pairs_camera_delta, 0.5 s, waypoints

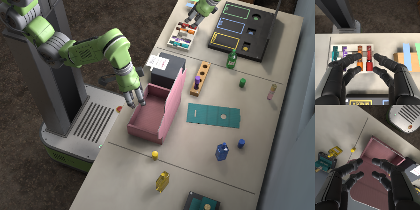R -69 -19 1294, 22 61 76, -17 -74 64, 20, tips 18 -18 147, 18 18 147, -18 18 147, -18 -18 147. L 153 -382 1715, -45 34 82, 38 -76 52, 27, tips 18 21 147, 18 -21 147, -18 -22 147, -18 22 146. Base. Camera 2094, 0 -55 -83

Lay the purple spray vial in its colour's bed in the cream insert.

R: position x=-1 y=+0 z=+0 rotation rx=+0.0 ry=+0.1 rz=+0.0 grip=-1 index index_x=+0 index_y=+0 index_z=+0 middle middle_x=+0 middle_y=+0 middle_z=+0 ring ring_x=+0 ring_y=-1 ring_z=+0 | L: position x=+8 y=+60 z=-70 rotation rx=-24.4 ry=+22.3 rz=+11.9 grip=+1 thumb thumb_x=+0 thumb_y=+0 thumb_z=+0 index index_x=+0 index_y=+0 index_z=+0 middle middle_x=+0 middle_y=+1 middle_z=+0 ring ring_x=+0 ring_y=+0 ring_z=+0 | base forward=+0 left=+0 turn_left=+0.0
